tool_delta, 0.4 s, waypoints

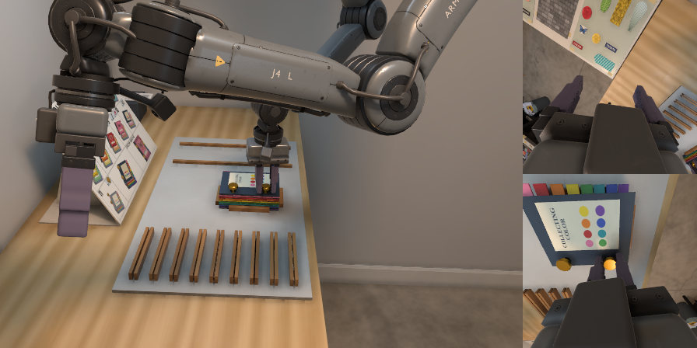R 33 605 1045, 0 100 0, 99 0 13, 24. L -201 316 472, -11 93 -36, -30 31 90, 94. Base. Camera 1496, 2 48 88, 100 -4 0

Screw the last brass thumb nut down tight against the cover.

R500500501500500608494 L500500500 B500500500
